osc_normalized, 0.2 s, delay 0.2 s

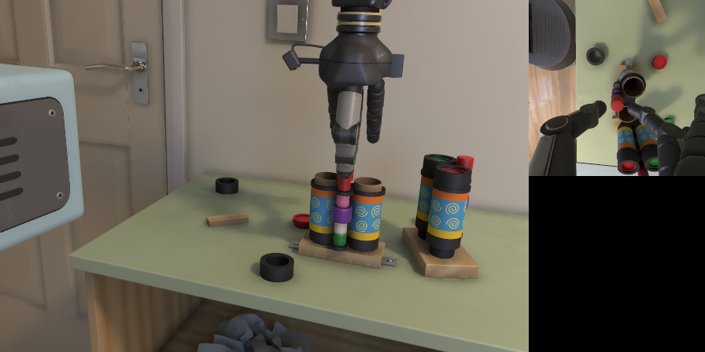R 685 -115 951, -1 0 -100, 98 20 -1, 35, tips 0 -30 175, 30 124 157, 0 28 178, -30 122 160. Camera -14 -318 1144, 86 42 -30, 44 -90 3

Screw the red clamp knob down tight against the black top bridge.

[0.003, 0.000, 0.002, 0.018, -0.001, 0.622, 0.54, 0.000, 0.000, 0.000, 0.000, 0.000, 0.000, 0.000, 0.000, 0.000, 0.000, 0.000, 0.000]
